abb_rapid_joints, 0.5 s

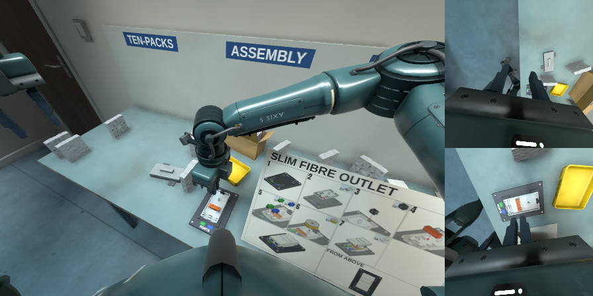R joints 104 10 -108 105 -80 72 26, 367 23 132, 0 0 -100, 91 -42 0, 7. L joints 118 72 -91 103 -75 112 84, 391 382 326, 1 -1 -100, 77 -64 1, 45. Torso joints 437. Base. Head 0 43. Camera 112 0 520, 73 0 -68, 0 -100 0
T_ROB_R: MoveAbsJ [103.7,10.1,-107.8,104.6,-80.3,71.9,25.7], vmax, fine, tool0;
T_ROB_R: g_MoveTo 6.9;
T_ROB_L: MoveAbsJ [117.6,72.4,-90.9,102.9,-75.3,112.2,83.6], vmax, fine, tool0;
T_ROB_L: g_MoveTo 44.8;
Set_torso [437.1];
Set_base [0.0,0.0,0.0];
Set_head [-0.1,43.0];

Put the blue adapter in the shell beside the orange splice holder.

T_ROB_R: MoveAbsJ [107.0,21.3,-103.0,102.4,-75.1,79.6,0.1], vmax, fine, tool0;
T_ROB_R: g_MoveTo 35.8;
T_ROB_L: MoveAbsJ [117.3,72.6,-91.1,103.3,-75.5,111.8,83.6], vmax, fine, tool0;
Set_torso [439.6];
Set_base [0.1,0.1,0.0];
